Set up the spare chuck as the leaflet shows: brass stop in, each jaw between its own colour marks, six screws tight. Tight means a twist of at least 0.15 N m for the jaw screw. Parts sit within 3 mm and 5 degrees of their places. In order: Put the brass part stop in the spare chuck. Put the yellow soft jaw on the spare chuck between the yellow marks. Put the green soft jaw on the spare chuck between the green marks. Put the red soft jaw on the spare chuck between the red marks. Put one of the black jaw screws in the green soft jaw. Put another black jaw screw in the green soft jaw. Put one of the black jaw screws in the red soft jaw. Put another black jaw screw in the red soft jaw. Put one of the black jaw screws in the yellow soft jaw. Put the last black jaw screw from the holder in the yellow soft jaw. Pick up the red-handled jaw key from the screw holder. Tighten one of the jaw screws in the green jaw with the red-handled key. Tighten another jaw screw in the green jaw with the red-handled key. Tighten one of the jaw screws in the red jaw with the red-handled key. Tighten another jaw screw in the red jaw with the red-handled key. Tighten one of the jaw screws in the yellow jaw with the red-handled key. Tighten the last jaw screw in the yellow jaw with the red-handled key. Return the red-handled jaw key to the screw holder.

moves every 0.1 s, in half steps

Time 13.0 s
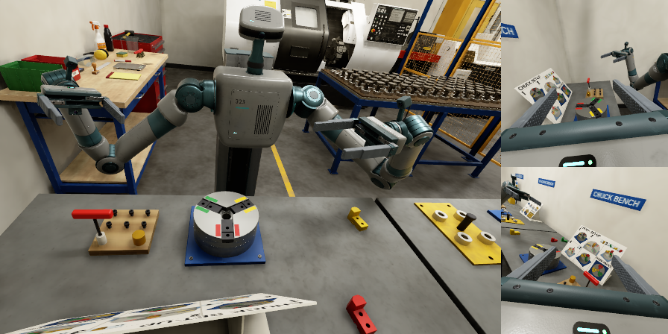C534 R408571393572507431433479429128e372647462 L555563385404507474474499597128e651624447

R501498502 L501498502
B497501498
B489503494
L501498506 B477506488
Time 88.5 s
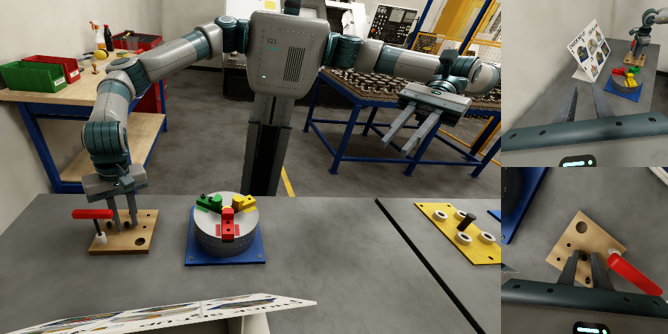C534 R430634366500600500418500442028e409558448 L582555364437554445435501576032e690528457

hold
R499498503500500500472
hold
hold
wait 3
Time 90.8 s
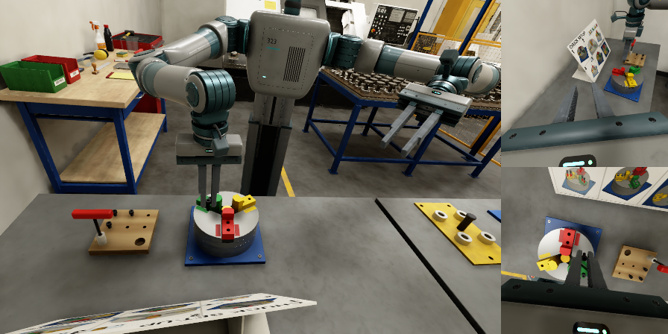C534 R488601358500600500401500484012e436546428 L583555364437554445435501576032e690528457

R587506493500516500500
R559524495
R530534499497504499500
R512534501
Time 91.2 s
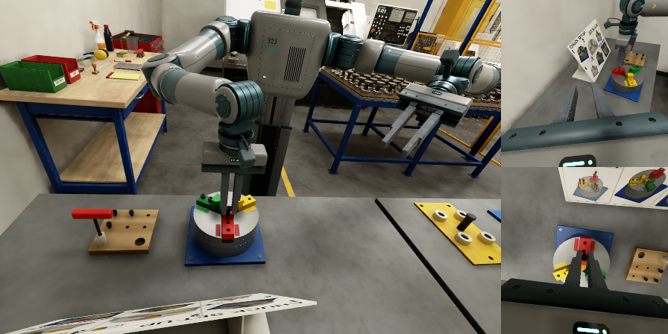C534 R498605357500600500401500489012e446547425 L583555364437554445435500576032e690528457

R502522504
R497510503500500500500
hold
R499498503
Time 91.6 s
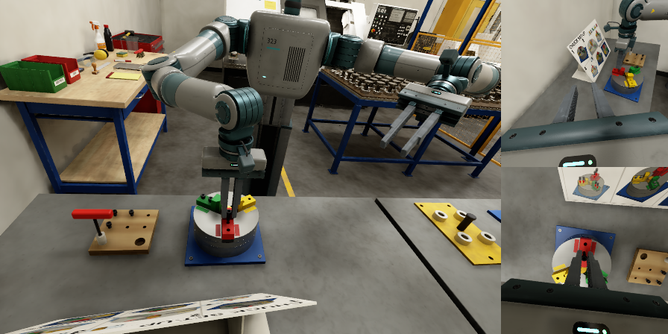C534 R498607357500600500401500489012e446549425 L583555364437554445435501576032e690528457

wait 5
R497498503
hold
hold
R497504503
R497508503
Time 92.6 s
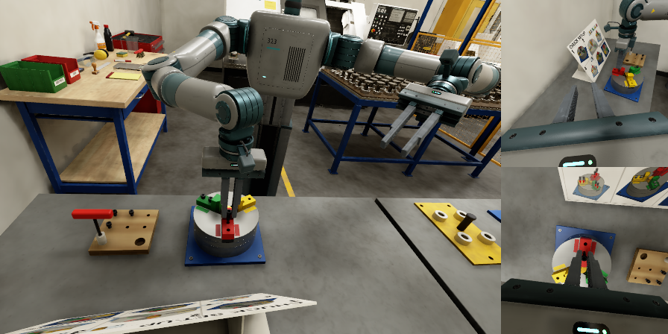C534 R498607357500600500401500489012e446549425 L583555364437554445435500576032e690528457

R497516503
R497520503
R497526503
R497526503
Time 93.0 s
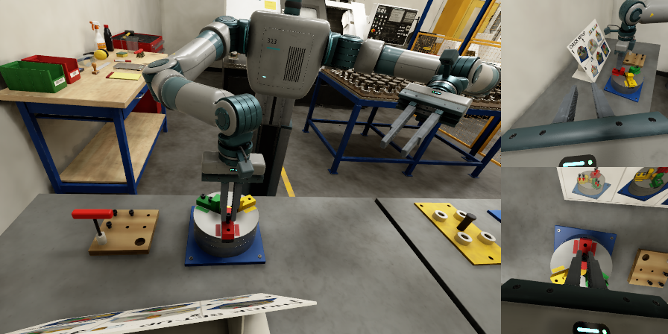C534 R498611357500600500401500489012e446550425 L583555364437554445435500576032e690528457

R497522503
R499516503
hold
hold
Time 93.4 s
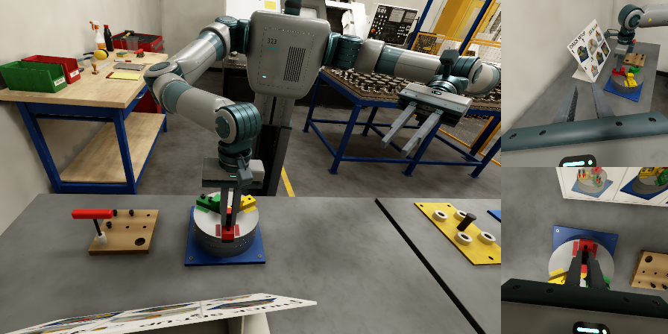C534 R498614357500600500401500489012e446552426 L583555364437554445435500576032e690528457

hold
R496500502500500500516
hold
hold
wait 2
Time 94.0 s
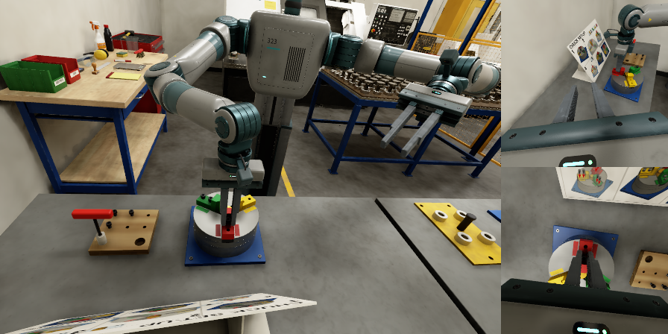C534 R498614357500600500401500489023e446552426 L583555364437554445435500576032e690528457

hold
hold
hold
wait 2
R499474503
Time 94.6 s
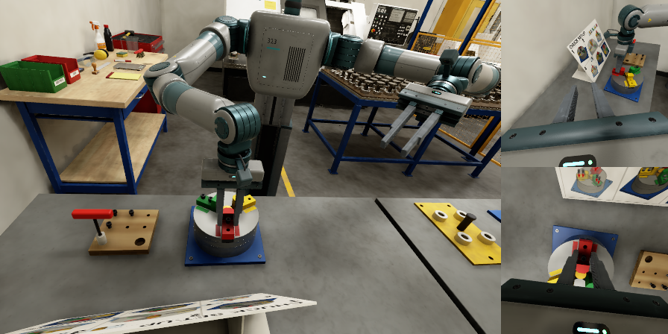C534 R498614357500600500401500489028e446552426 L583555364437554445435500576032e690528457

R493452503
R467438511
R434448524
R399472533
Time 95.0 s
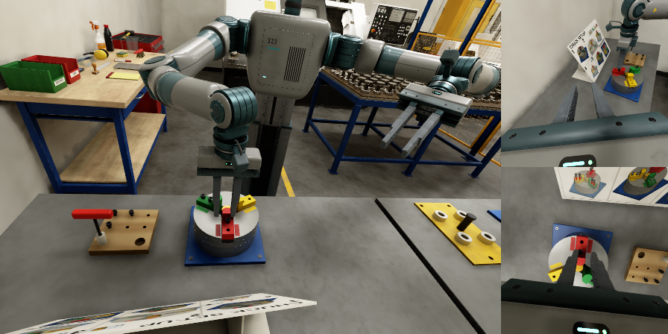C534 R493606359500600500401500489028e441548426 L583555364437554445435500576032e690528457

R377498539
R367518541
R366526539
R367530541
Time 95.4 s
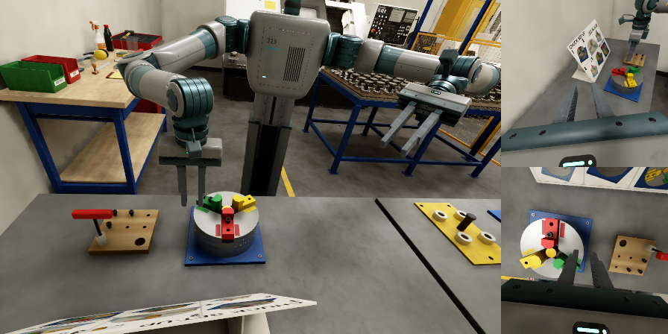C534 R472608365500600500401500489028e424549435 L582555364437554445435501576032e690528457

R369534540
R369536540
R369540540
R373542539
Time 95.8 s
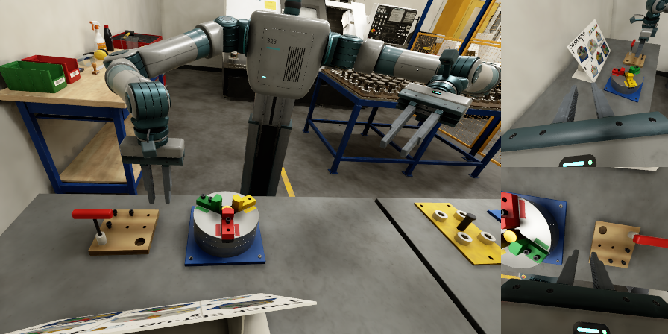C534 R449614371500600500401500489028e409552447 L583555364437554445435500576032e690528457

R381548537
R398550532
R420552526
R450548516
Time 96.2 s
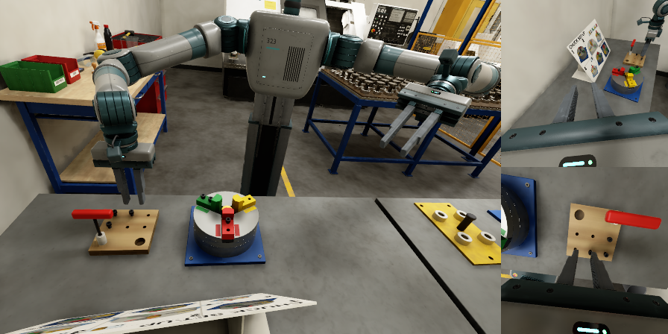C534 R431623377500600500401500489028e400554457 L582555364437554445435501576032e690528457

R474542510
R491528504500500500500
hold
hold
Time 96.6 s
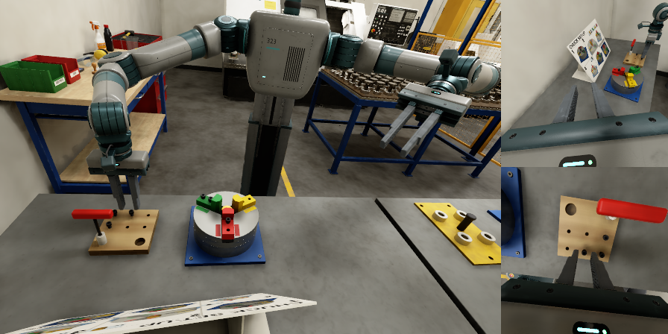C534 R428629378500600500401500489028e399556458 L582555364437554445435501576032e690528457

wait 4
R501498502
hold
hold
R502512504
R502524504
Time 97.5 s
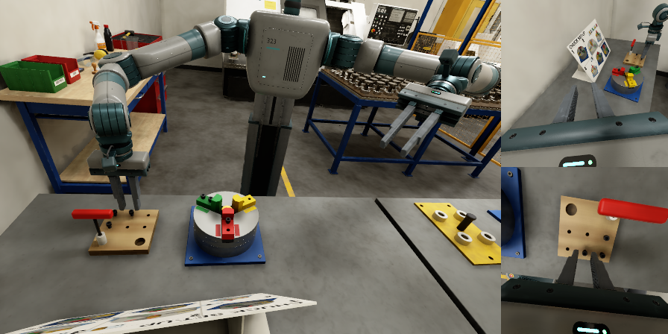C534 R428630378500600500401500489028e400556458 L582555364437554445435501576032e690528457

R502530504
R501524502
R500514500
hold
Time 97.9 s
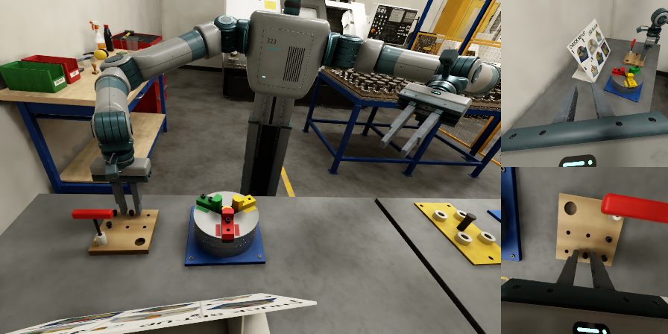C534 R428634378500600500401500489028e400559458 L582555364437554445435501576032e690528457

hold
hold
R499498503498500501472
hold
hold
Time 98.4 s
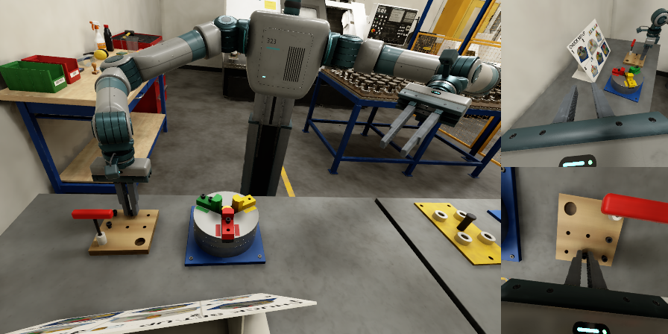C534 R428634378500600500401500489012e400559458 L582555364437554445435501576032e690528457

hold
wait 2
R499476503
R503450501
R518426496
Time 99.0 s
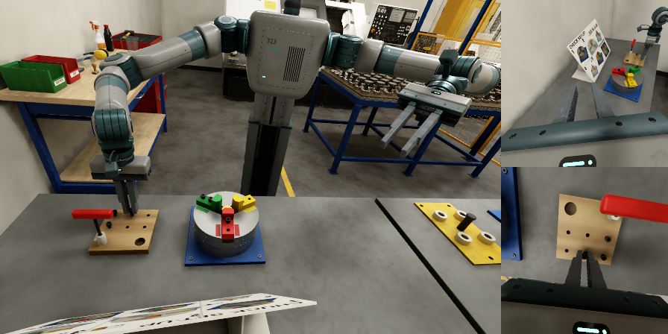C534 R428631378500600499401500489012e400557459 L582555364437554445435501576032e690528457

R539416489
R570418479
R594426470
R613438463
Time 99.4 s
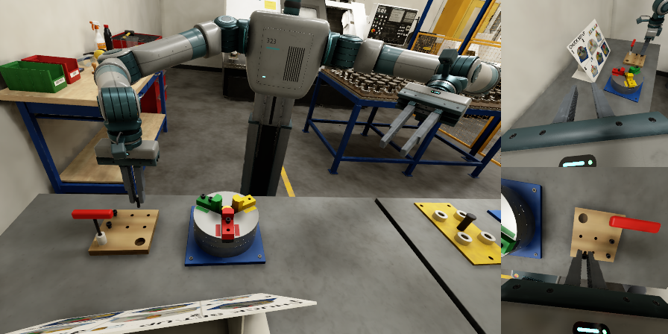C534 R438618374500600499401500489012e403553453 L582555365437554445435501576032e690528457

R619446461
R622452459
R623454461
R622456459
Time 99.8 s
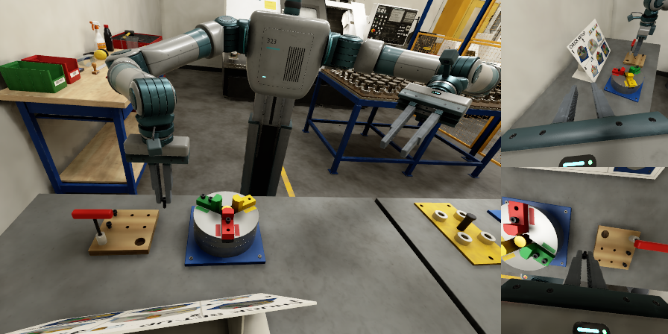C534 R459609367500600500401500489012e416550441 L582555364437554445435501576032e690528457

R623458461
R622460459
R622464459
R620470460
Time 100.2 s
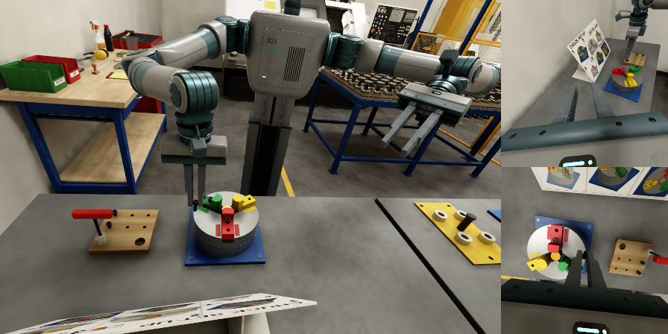C534 R480602359500600500401500489012e432546430 L583555364437554445435501576032e690528457

R615480463497500499500
R594502470
R567522478
R535536490
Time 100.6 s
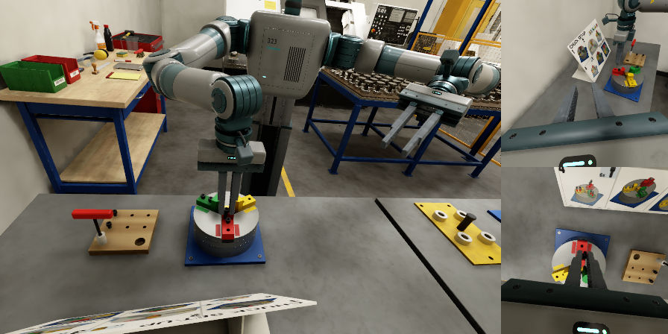C534 R496601354500600500401500489012e448544423 L583555364437554445435500576032e690528457

R513536499
R501524502
hold
hold
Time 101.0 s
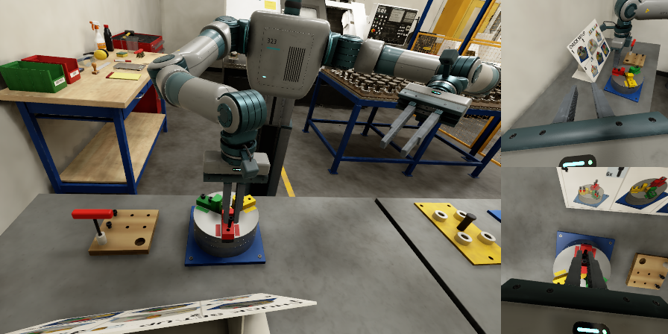C534 R499607353500600499401500489012e450547423 L582555364437554445435501576032e690528457

hold
R497504503
R496510502
R495518503
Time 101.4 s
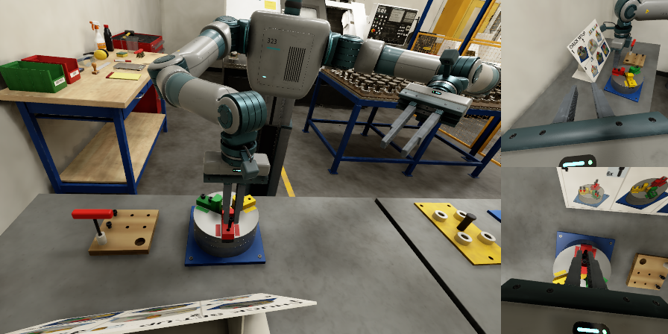C534 R499608353500600499401500489012e450547423 L583555364437554445435500576032e690528457

R496520502
R497524503
R499526503
R499522503
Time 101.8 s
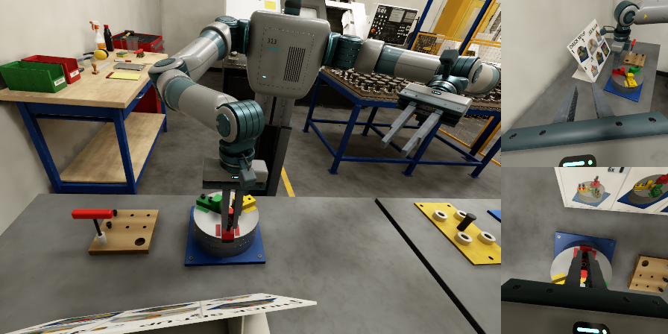C534 R499611352500600499401500489012e450549424 L583555364437554445435500576032e690528457

R499516503
hold
R497502503500500500500
R502500504
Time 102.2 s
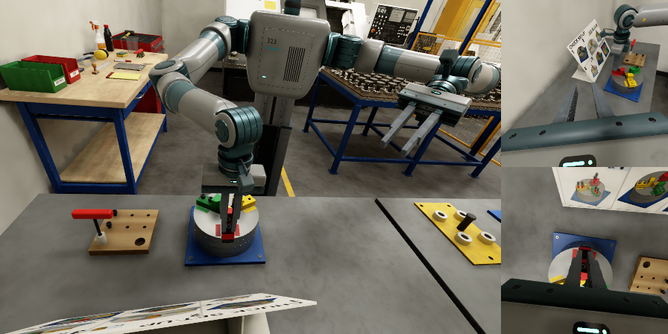C534 R498614352500600499401500489012e450550424 L582555364437554445435501576032e690528457

hold
hold
R502500504500500500516
hold
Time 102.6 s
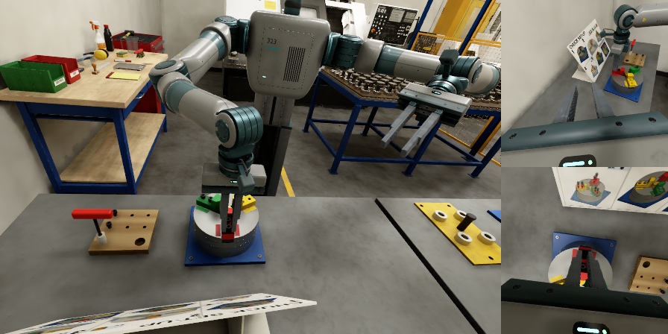C534 R499614352500600499401500489025e451550424 L583555364437554445435500576032e690528457

hold
hold
hold
hold
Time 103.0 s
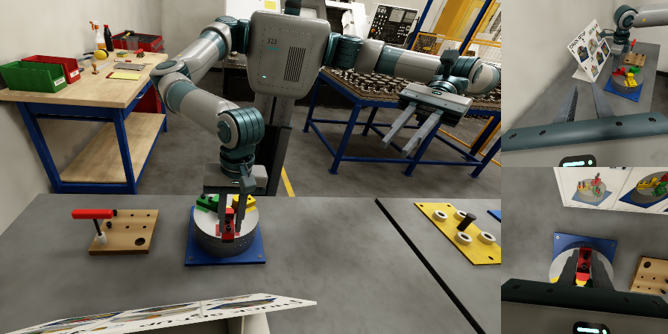C534 R499614352500600499401499489028e451550424 L583555364437554445435500576032e690528457

hold
hold
R497498503
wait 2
R497476503
R494454505
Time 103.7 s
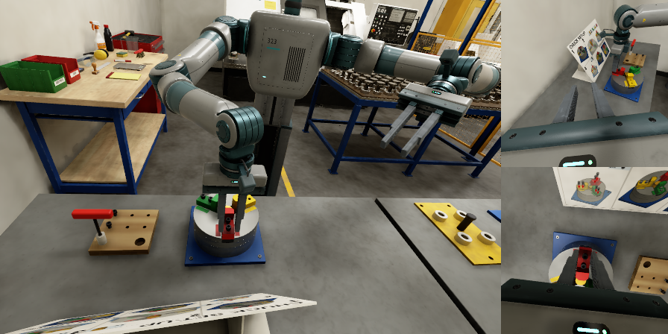C534 R499614353500600499401500489028e450550424 L583555364437554445435500576032e690528457

R477432513500496500500
R456428525500490500500e458476508
R425440539500480500500
R401460548502472499500
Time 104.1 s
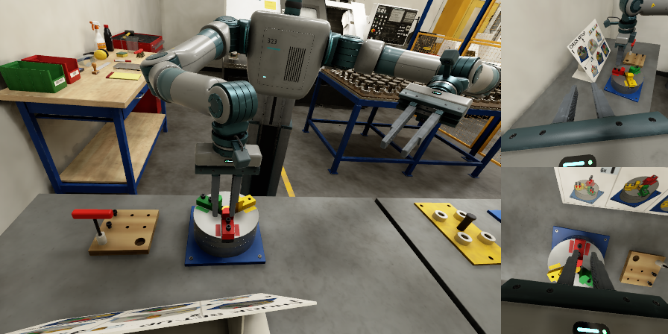C534 R493603356500600499401499484028e443546425 L583555364437554445435500576032e690528457

R384480553502466499500
R380494555502464499500
R378504550502462499500
R377512543502462499500
